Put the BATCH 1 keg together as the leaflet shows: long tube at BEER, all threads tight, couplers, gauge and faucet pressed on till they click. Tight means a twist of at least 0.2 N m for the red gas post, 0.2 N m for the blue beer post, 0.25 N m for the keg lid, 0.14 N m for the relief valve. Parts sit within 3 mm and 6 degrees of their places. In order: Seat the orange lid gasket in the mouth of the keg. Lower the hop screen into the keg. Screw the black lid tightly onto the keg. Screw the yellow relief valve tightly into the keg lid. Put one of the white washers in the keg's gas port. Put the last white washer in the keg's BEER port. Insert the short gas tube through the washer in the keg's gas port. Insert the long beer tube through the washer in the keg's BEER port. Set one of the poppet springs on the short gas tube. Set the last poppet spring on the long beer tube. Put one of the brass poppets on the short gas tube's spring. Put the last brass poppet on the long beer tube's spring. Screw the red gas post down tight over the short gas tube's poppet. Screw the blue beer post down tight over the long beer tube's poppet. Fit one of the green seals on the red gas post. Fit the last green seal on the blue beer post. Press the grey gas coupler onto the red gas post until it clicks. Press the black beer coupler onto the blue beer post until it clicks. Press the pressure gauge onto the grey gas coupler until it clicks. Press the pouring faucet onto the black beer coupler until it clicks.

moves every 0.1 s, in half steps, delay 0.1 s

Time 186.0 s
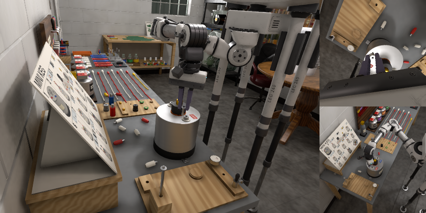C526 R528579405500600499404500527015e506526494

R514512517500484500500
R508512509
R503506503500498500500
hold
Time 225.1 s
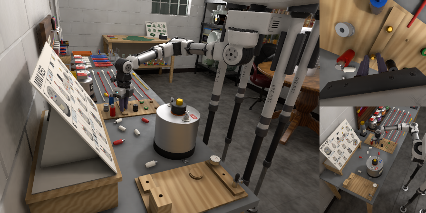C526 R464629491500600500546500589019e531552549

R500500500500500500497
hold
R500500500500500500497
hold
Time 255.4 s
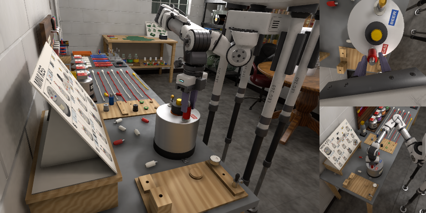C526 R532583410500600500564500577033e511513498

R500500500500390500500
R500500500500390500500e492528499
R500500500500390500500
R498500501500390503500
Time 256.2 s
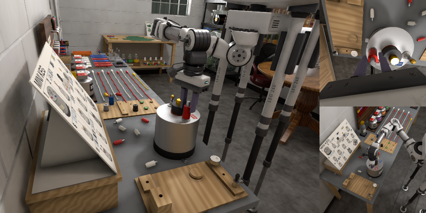C526 R532583410500600500418500558033e506528497

R500500500500390503500e496522495
R500500500501390502500
R500500500501390502500e498516494
R500500500500390500500
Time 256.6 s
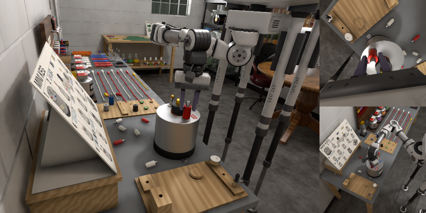C526 R532583410500600500400500494033e506532497

R500500500498392501500e499518498
R500500500500392500500
R500500500501390502500e498516494
R500500500500390500500
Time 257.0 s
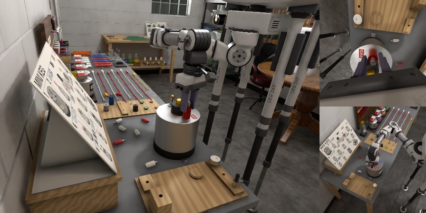C526 R532583410500600500433500426033e505536496

R500500500498390501500e499520498
R500500500498390501500
R500500500500390503500e501486502
R500500500501392502500e501476504
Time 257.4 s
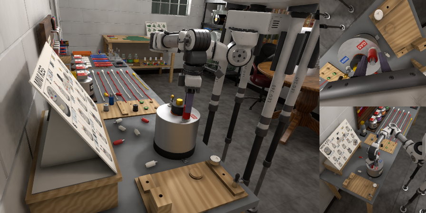C526 R532583410500600500504500400033e505540496

R500500500501392502500e500490503
R500500500500390500500
R499500498500390500500e499514498
R500500500500390500500
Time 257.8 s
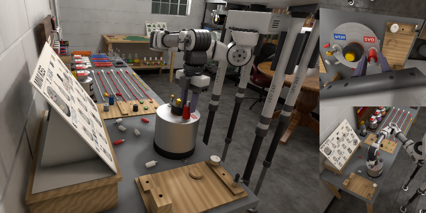C526 R532583410500600500573500431033e505539496

R500500500500390500500
R500500500498390501500e500516494
R500500500498414501500
R500500500500456500500
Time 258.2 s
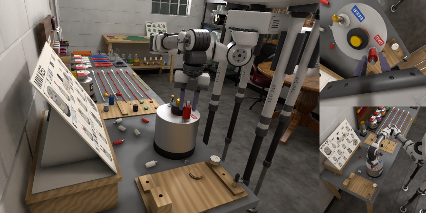C526 R532583410500600500600500501033e505542495

R500500500500488500500
hold
R500500500500500500483
hold
hold
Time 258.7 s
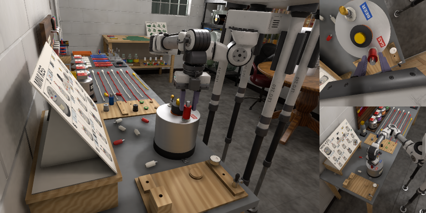C526 R532583410500600500599500512033e505543495

hold
hold
hold
R500500500500524500500
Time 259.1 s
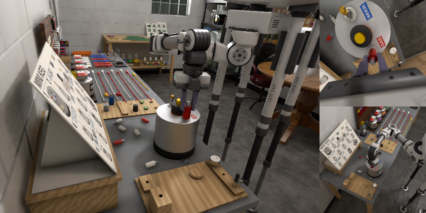C526 R532583410500600500599500512026e505543495

R500500500500564500500e502488499
R500500500500596500500
R500500500500610500500e501482502
R500500500500612500500
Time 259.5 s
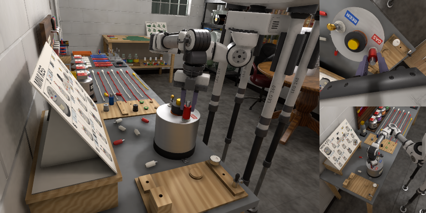C526 R532583410500600500590500456026e505540495

R500500500499610498500e503476503
R502500499500610497500
R502500499500610497500
R503502500499610498500e503482503
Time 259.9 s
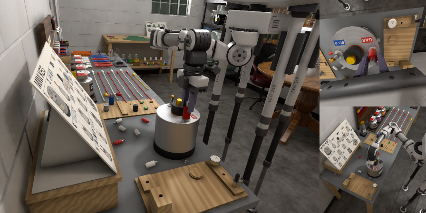C526 R532583410499600500533500405026e505536496

R503502500499612498500
R502502499499612498500e502480506
R502502499499610498500
R502502499499610498500e504476505
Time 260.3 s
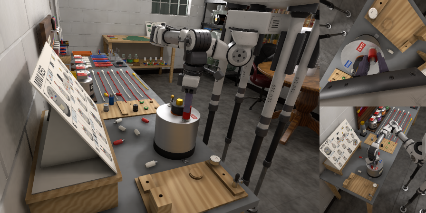C526 R532583411499600501456500410026e505532496

R502502499499610498500
R502502499499612498500e504478507
R502502499499612498500
R502502499499610498500e505474506
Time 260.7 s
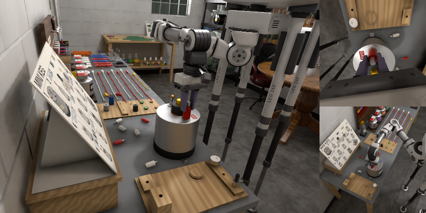C526 R532583411500600501406500467026e506527497

R502502499499610498500
R502502499499610498500e508468503
R502502499499610498500
R502502499499612498500
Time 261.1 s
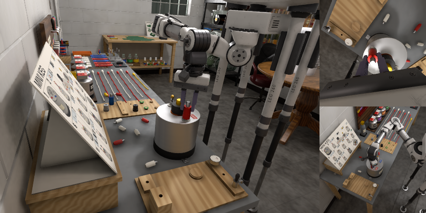C526 R532583410500600501406500534026e507522497

R502502499499612498500e510470502
R502502499499610498500
R500502500499610498500e503494503
R500502500499610498500
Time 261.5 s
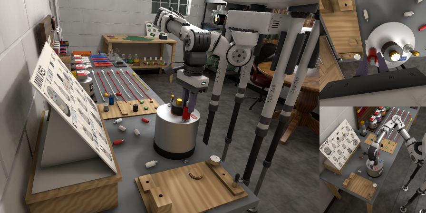C526 R532583410500600500466500594026e509516498

R500502500499612498500
R500502500499612498500e500504503
R500502500500610500500e496514501
R500502500500610500500
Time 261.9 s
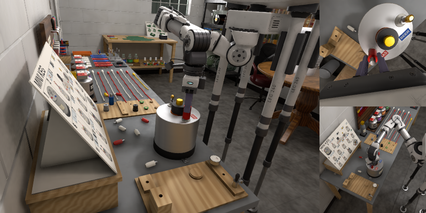C526 R532583410500600500533500594026e510515498

R501502502499610498500
R501502502500588500500
R501502502500546500500
hold
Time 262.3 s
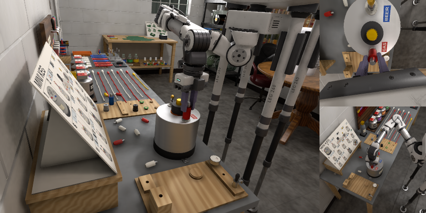C526 R532583410500600500585500553026e510513498

hold
R501502502500500500510
R501502502500500500507
hold
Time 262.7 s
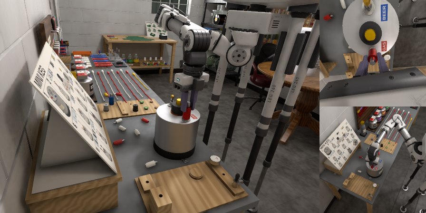C526 R532583410500600500586500551026e510513498

hold
R500502500500492500500e500498500
R500500500500456500500e497508500
R500500500500416500500
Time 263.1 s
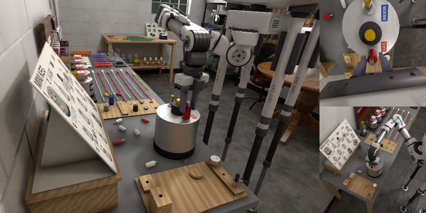C526 R532583410500600500580500561033e510513498

R499500498500394500500e489534502
R499500498498390501500
R500498500498390501500
R500500500500390500500e492528499
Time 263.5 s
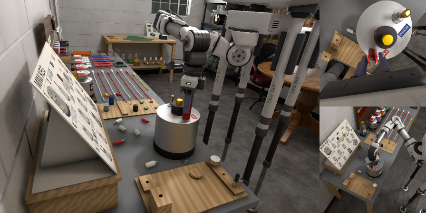C526 R532583410500600500525500597033e509518498

R500500500501390502500
R500500500501390502500
R500500500500388500500e493530498
R499500498500388500500
